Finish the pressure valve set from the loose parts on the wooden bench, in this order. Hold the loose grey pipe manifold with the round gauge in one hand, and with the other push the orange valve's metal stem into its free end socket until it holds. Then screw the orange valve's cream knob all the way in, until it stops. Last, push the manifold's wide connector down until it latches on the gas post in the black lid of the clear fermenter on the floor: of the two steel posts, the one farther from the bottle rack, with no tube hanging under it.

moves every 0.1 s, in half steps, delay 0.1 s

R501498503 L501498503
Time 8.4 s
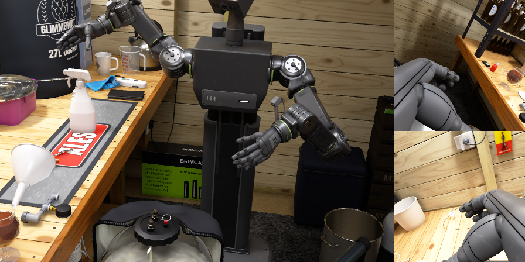C525 R409619650472550418406500533081t513490603i518589604m503590605r489590602l476588586e437606752 L534667575412543519518494598081t513510603i518411604m503411605r489410602l476412586e618692636

hold
Ri501500500r500491501l500498501
Rm501500500r500464495l502480506
Ri502500500m502500500r502446473l505455497
Rr502455456l506448474
Rl504465460
hold
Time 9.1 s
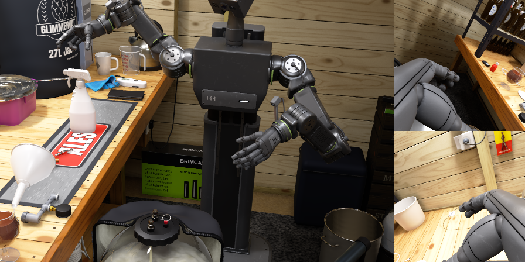C525 R409619650472550418406500533081t513490603i519589604m505590605r491537579l480545584e437606752 L534667576412543519518494598081t513510603i518411604m503411605r489410602l476412586e617692636

Rl500499486
Ri500499500r500501495l500501495
R504500502500496500500t500506501i500491501m500494500
R504502502499488497500t500511501i500486501m500488500
R504504500499474497500t500511501i500486501m500488500
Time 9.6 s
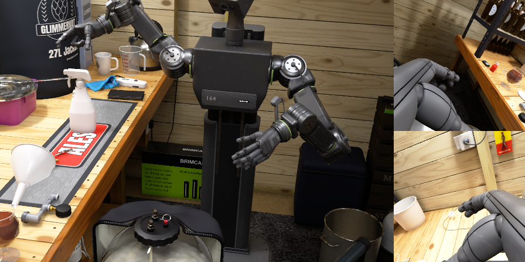C525 R409619650472550418405500532080t513492604i520584605m505587605r491534556l482533550e437607753 L534667576412543519518494598081t513510603i518411604m503411605r489410602l476412586e618692636

R504506497498460495500t500513500i500488500m500488500
R505510496498442495500t500511500i500496500m500489500
R506516489498426495500t500506500i500496500m500495500
R504520484496416498500t500504500m500495500
R503524477493414501500t501515499i500492500m500494499r500500499l501500499
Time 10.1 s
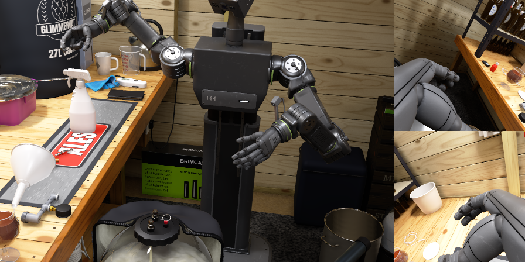C525 R411622648501550414400504501050t513508604i520570606m505571605r491534555l482533550e433621759 L534667576412543519518494598081t513510603i518411604m503411605r489410602l476412586e618692636

R502530470490414506500t500502500i500499500m500498500r500499500l501500500 L502500501
R501540460489414512500t501514498i500493499m500493499r500500499l500500499
R498552449487414520500t499494500i500503499m500502500r500500501l500500501
R494562438486418527500i500503500m500502500
R491572427486424535500
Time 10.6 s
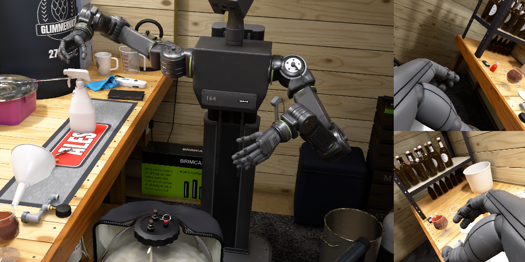C525 R412628642543547423412500452034t513518604i520564605m505565605r491534555l482533549e426636757 L534667576412543519518494598081t513510603i518411604m503411605r489410602l476412586e618692636

R490580420487432541500
R488590412488440548500
R485598404490448553500
R481604399494458558500
R479606398498468560500
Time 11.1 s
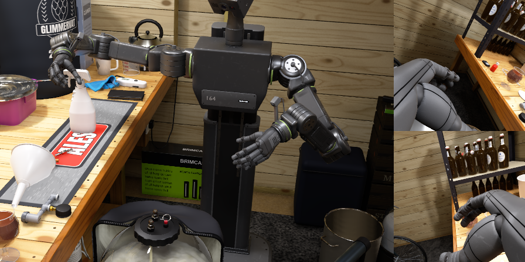C525 R410643628561555443445477420046t512510604i520569605m505569605r491534556l482533550e415648741 L534667575412543519518494598081t513510603i518411604m503411605r489410602l476412586e618692636

R477608397502476560500
R476610395506484562500
R473612393511490565500
R472614390517496566500
R472614390520500565500
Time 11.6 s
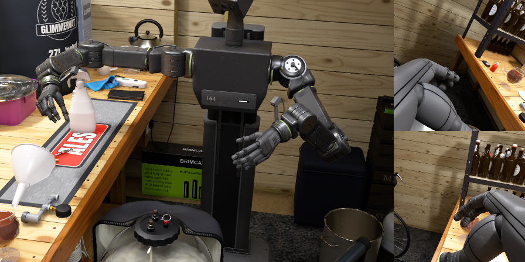C525 R405665608545576453472462412046t512510604i520569605m505569605r491534556l482533550e409649721 L534667576412543519518494598081t513510603i518411604m503411605r489410602l476412586e618692636

R473612393523504564500
R472610395526508561500
R470610394528512562500e520506364
R470604398530514559500
R473594406528514553500
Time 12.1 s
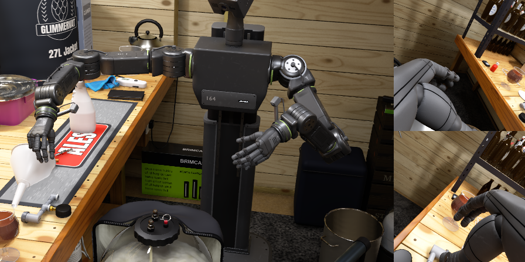C525 R398687588511593466485468407046t512510604i520569605m505569605r491534556l482533550e410651698 L534667576412543519518494598081t513510603i518411604m503411605r489410602l476412586e618692636

R478574423524514544500
R483556443518512534500
R489536465513508523500
hold
hold
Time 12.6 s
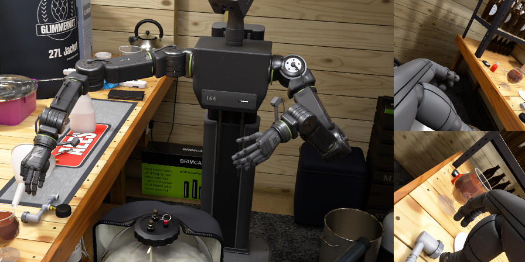C525 R393702573483597481485479403046t512510604i520569605m505569605r491534556l482533550e416652677 L534667575412543519518494598081t513510603i518411604m503411605r489410602l476412586e618692636

hold
hold
hold
hold
hold
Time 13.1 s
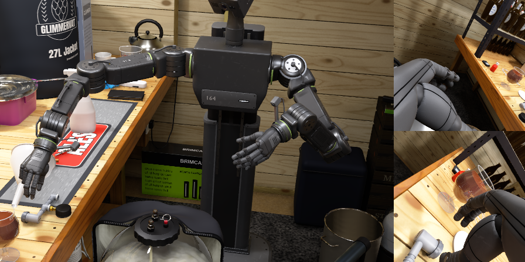C525 R392703573480596483485480403046t512510604i520569605m505569605r491534556l482533550e417653676 L534667575412543519518494598081t513510603i518411604m503411605r489410602l476412586e618692636

R505496503
hold
hold
R503496504
hold
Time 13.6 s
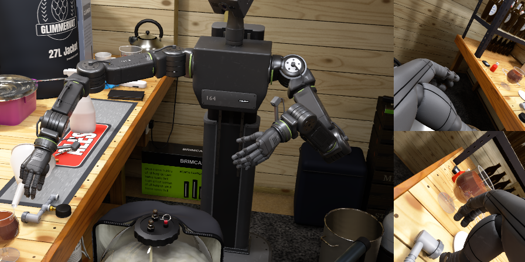C525 R393703573480596483485480403046t512510604i520569605m505569605r491534556l482533550e417652676 L534667575412543519518494598081t513510603i518411604m503411605r489410602l476412586e618692636

hold
R500506500
R499514497499500502500
R496532491
R493544487
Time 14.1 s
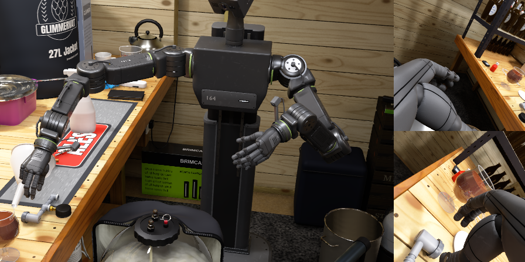C525 R392703572480596483485480403046t512510604i520569605m505569605r491534556l482533550e418653675 L534667576412543519518494598081t513510603i518411604m503411605r489410602l476412586e618692636

R491556484499502502500
R489562483
R490560485
R490556488
R493546492
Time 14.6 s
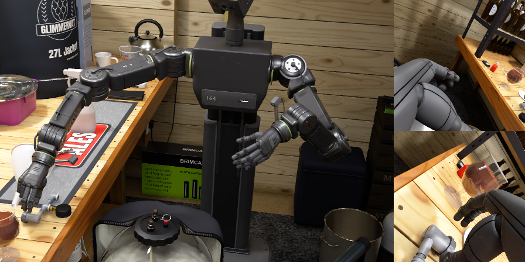C525 R390714569479596483485479403046t512510604i520569605m505569605r491534556l482533550e421658670 L534667575412543519518494598081t513510603i518411604m503411605r489410602l476412586e618692636

R494538494
R495526497
R497518501
hold
hold
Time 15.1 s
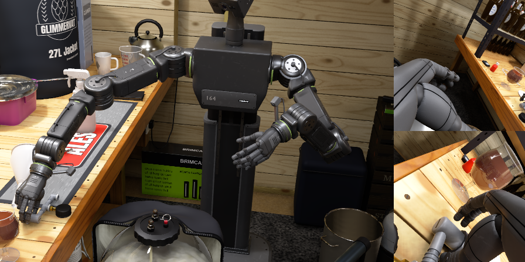C525 R388721568479596482485479403046t512510604i520569605m505569605r491534556l482533550e425663666 L534667575412543519518494598081t513510603i518411604m503411605r489410602l476412586e618692636

hold
hold
Rt500506500i500495500m500495500
hold
Ri500495500
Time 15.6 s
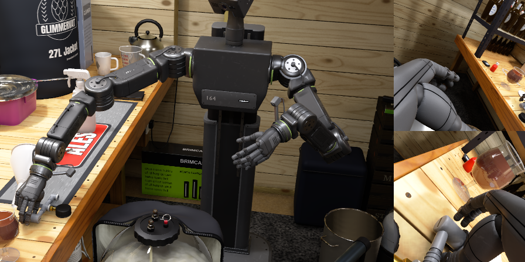C525 R388722568479596482484479403042t512512604i520567606m505566605r491534556l482533550e425664665 L534667575412543519518494598081t513510603i518411604m503411605r489410602l476412586e618692636

Rt500504500i500495500m500495500
Rt500504500i500495500
Ri500494500m500496500
Rt500504500i500494500m500495500
Rt500504500i500494500m501500500
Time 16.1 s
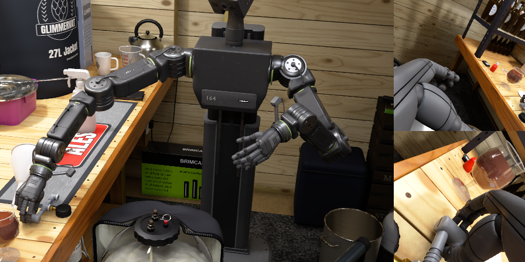C525 R388722568479596482484479403029t512519604i520559606m505561605r491534556l482533550e425664665 L534667575412543519518494598081t513510603i518411604m503411605r489410602l476412586e618692636

Rt500504500i500494500m500501500
Rt500499500i500494500
R504498502t501506499i500496499m500496499r500500499l500500499
Rt502517495i499491497m500490497r500500497l500500498
Rt503529489i498488494m499486495
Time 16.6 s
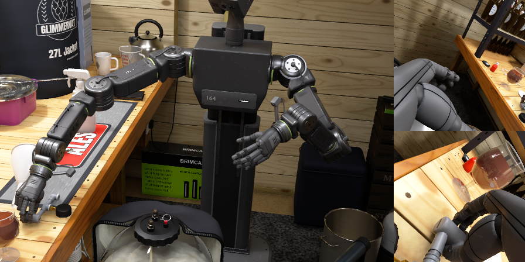C525 R388722568479596482484479403026t512519605i520554606m505560605r491534556l482533550e425664665 L534667575412543519518494598081t513510603i518411604m503411605r489410602l476412586e618692636

Rt503529488i498486494m499487495l501500498
Rt503529489i498486495m499486496r500500498l501501498
Rm500486495r500500498
Rr500500498l500500498
Rt502521493i498490497m500490497r500500498l500500498
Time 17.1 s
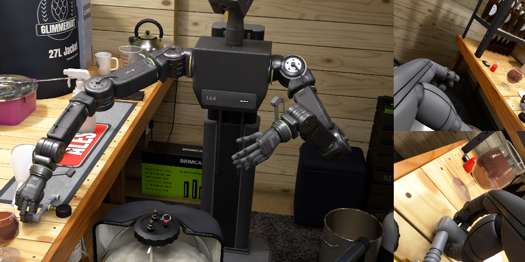C525 R388722567479596482484479403021t513522604i521553605m505558605r492534552l482534547e426664665 L534667575412543519518494598081t513510603i518411604m503411605r489410602l476412586e618692636

Rt502520493r500500498
Rr500500498l500500498
Rt502521493r500501498l500501498
hold
Rt502522492i498489496r500501498
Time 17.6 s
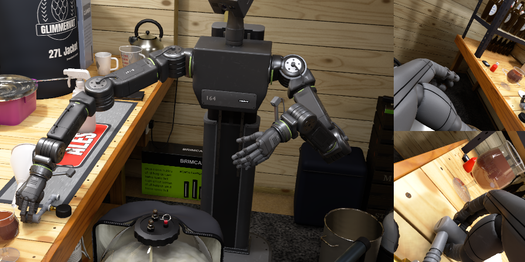C525 R388722567479596482485479403022t513522604i520554605m506558605r492534549l482534544e426664665 L534667575412543519518494598081t513510603i518411604m503411605r489410602l476412586e618692636

R504494505t503523492m499489496l500501499
Ri498488496r500501499
Rt503524492
Rm499489496r500501499
Rt502525491i498487496m499488496
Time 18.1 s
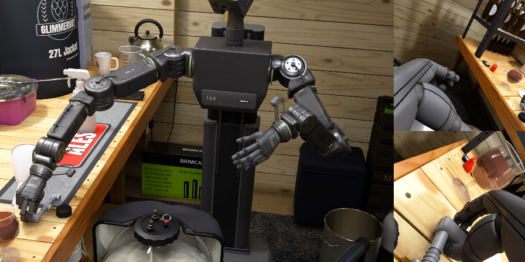C525 R388722568479596482485479403021t513522604i520554605m505558605r492535547l482535543e425664665 L534667575412543519518494598081t513510603i518411604m503411605r489410602l476412586e618692636

hold
Rt502526490i498487495
Lt500498501i500502501m500503500r500503500l500502501
R503492504 L504498505497500496500t500492501i500508501m500508500r500509500l500506503
R503486504 L506496506495500493500t500489501i500512501m500512500r500512500l500508504
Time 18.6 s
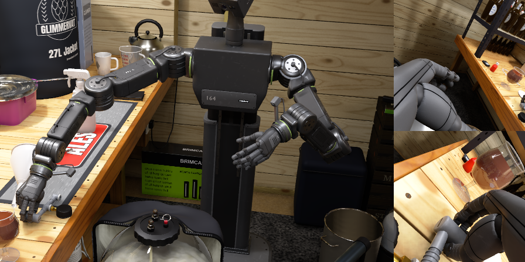C525 R388722568479596482485479403021t513522604i520553605m505557605r492536547l482535543e425664666 L534667575412543519518494598081t513510603i518411604m503411605r489410602l476413586e618692636

R505472503 L509494509491502486500t500488500i500512500m500512500r500512500
R508456502 L514494512485502481500t500488500i500511500m500512500r500512500l500506503
R512434502e485460510 L517492516479504475500t500495500i500502500m500502500r500506500l501506502
R520414501t502527489i498486495m500487495 L519490519471504473500t501474497i500514499m500508499r500506500l501509502
R531398501500500496500t502529489 L521490520464504479500t500496500i500504500m500504500l500505501
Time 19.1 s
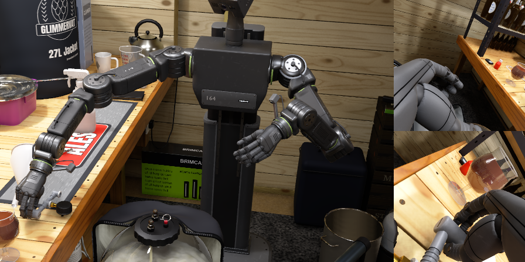C525 R389717567479596482485479404021t513522604i520553605m505557605r492536547l482535543e424661667 L535666577416552516518499598054t513494604i518428606m503427605r490428602l477423591e620690635

R547388497498500490500 L520490522458504485500t501482497i500509499m500507499l500504500
R564396495494500477500 L519492519454504494500t499508500i500497500m500501500
R583408492489500465500 L517494516452504502500l500501500
R608428489484500449500 L513494514454504510500t499510501
R627444486480498435500e491492513 L510496512458502516500
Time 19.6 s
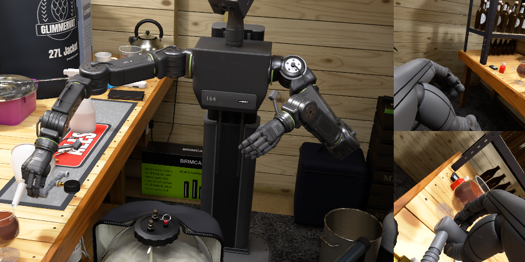C525 R398698566487597480482478404021t513522604i519554605m505557604r492536547l482535543e420652671 L539665579422563503521522595040t513485604i518433605m503432605r490431602l477430592e625690638

R637454484478496427500 L507498508457500522500
R640460484478496423500 L505498507459500526500
R644462484479494421500 L504500505457498529500
R647462483480494417500 L503500504460498533500e488552548
R649464484480492417500 L501502503460496533500
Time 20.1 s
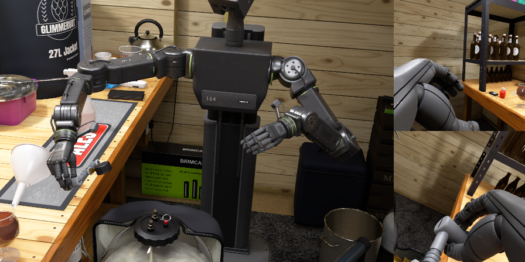C525 R426688562534588467473475407021t512522604i519553605m505557604r492536547l482535543e418653674 L539664580414548486516553583046t512489604i518431605m503431605r490431602l477429592e628699648

R646464485482492418500 L501500503462494534500
R647466483482492418500 L499502502464492533500
R649466484485490417500 L499502502466492534500
R652466483487490418500 L497502501468492535500
R649466484487490418500 L498502499467490537500
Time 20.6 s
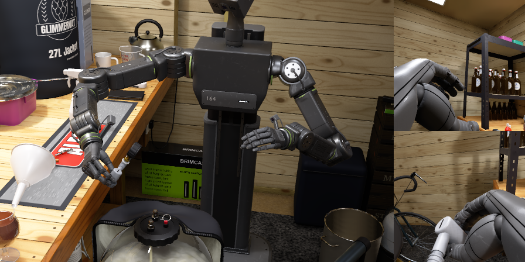C525 R452682559571559461466480408021t511522604i519553605m505557605r492536547l482535543e420660672 L539664580407526474501572570046t512490604i518431605m503431605r490431602l477429592e625705654

R652464483489490417500e553586460 L496502498467490537500e499498497
R653464484490490416500e568598457 L496502500466488539500
R653464484492490417500t506528489m499486495e585604455 L496502500467490537500
R652466483494490418500e604612453 L495502502467490537500
R651464485494492418500 L494502499467488537500
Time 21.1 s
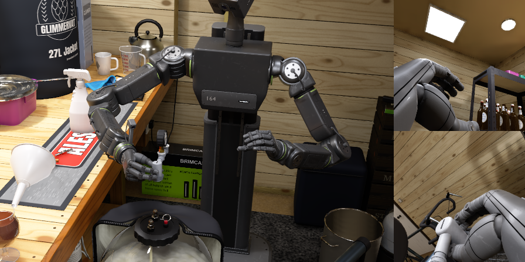C525 R485673555594506466466494406021t510523604i519553605m506558605r492536547l482535543e434679663 L538663579407495465476583550046t512490604i518431605m503431605r490431602l477429592e623707654

R652464486497492417500 L491502500467488537500
R650464486497494419500 L490502497467486537500
R644466488500494423500 L489502499469486538500
R634468490502496428500 L489502499469486538500e426510477
R621472489502496436500 L489500499470486539500e425506474
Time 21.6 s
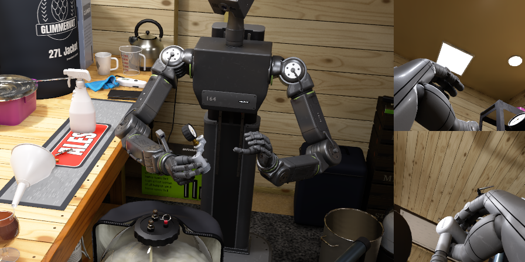C525 R510666552587462471471507405021t511523604i519553605m505558605r492536547l482535543e457696657 L537663578413468462455584531046t512490604i518431605m503431605r490431602l477429592e615710652

R596478494502498449500 L489500499473486533500
R570484496502498462500 L489502499478488529500
R540488501 L491500500483490520500
Rt507527489i498485495 L493500501488494514500
R505496503500500496500
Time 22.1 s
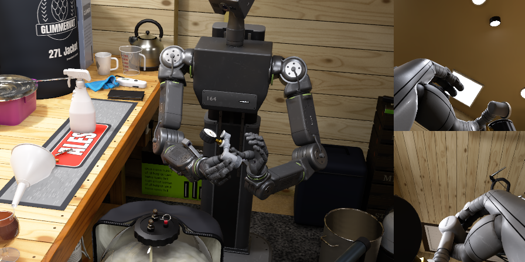C525 R528661550571436472477517404019t511523604i519554605m505556605r492536547l482535543e484703655 L536663577426444462436576513046t512490604i518431605m503431605r490431602l477429592e602711648

hold
R501498503
hold
Rt502526490i499483494
hold
